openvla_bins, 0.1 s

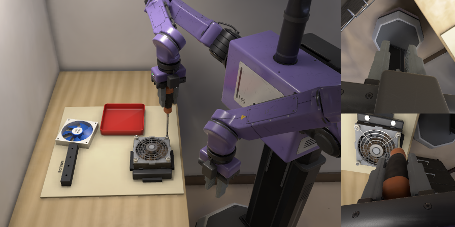R -9 -41 1170, -2 77 63, 91 -24 33, 30. L 117 195 967, -2 77 64, -68 -48 56, 27. Camera 948, 2 -77 -64

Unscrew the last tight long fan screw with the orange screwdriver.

128 128 128 126 162 158 55 128 128 128 128 128 128 72
